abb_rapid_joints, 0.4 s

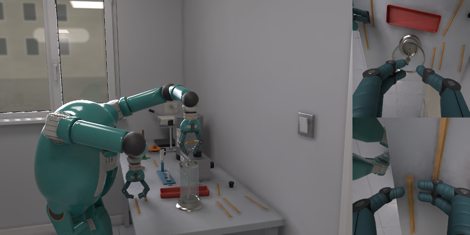R joints 92 20 -97 118 70 -72 90, 240 34 15, 1 1 -100, 86 51 1, 21, tips 0 -20 130, 12 18 130, -12 18 130. L joints 115 41 -88 79 -70 86 90, 510 49 261, -1 0 -100, 87 49 -1, 18, tips 0 18 146, 12 -18 147, -12 -17 146. Torso joints 472. Base. Camera 840 -1266 614, -28 95 -15, 96 29 -2
T_ROB_R: MoveAbsJ [92.2,20.4,-97.1,118.2,70.2,-72.5,90.3], vmax, fine, tool0;
T_ROB_R: g_MoveTo 20.9;
T_ROB_R: Set_thumb [0.0,-19.7,129.8];
T_ROB_R: Set_index [11.5,18.3,130.4];
T_ROB_R: Set_middle [-11.5,18.3,130.4];
T_ROB_L: MoveAbsJ [114.8,40.8,-87.9,79.2,-69.8,85.8,90.1], vmax, fine, tool0;
T_ROB_L: g_MoveTo 18.4;
T_ROB_L: Set_thumb [0.0,18.1,145.5];
T_ROB_L: Set_index [11.5,-17.5,146.7];
T_ROB_L: Set_middle [-11.5,-17.2,146.4];
Set_torso [472.1];
Set_base [0.0,0.0,0.0];

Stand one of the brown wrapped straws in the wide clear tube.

T_ROB_R: MoveAbsJ [91.3,19.9,-98.0,117.9,68.8,-72.2,90.7], vmax, fine, tool0;
T_ROB_R: g_MoveTo 21.2;
T_ROB_R: Set_thumb [0.0,-20.1,129.0];
T_ROB_R: Set_index [11.5,18.6,130.5];
T_ROB_R: Set_middle [-11.5,18.6,130.5];
T_ROB_L: g_MoveTo 19.0;
T_ROB_L: Set_thumb [0.0,18.3,145.5];
T_ROB_L: Set_index [11.5,-18.0,146.8];
T_ROB_L: Set_middle [-11.5,-18.0,146.4];
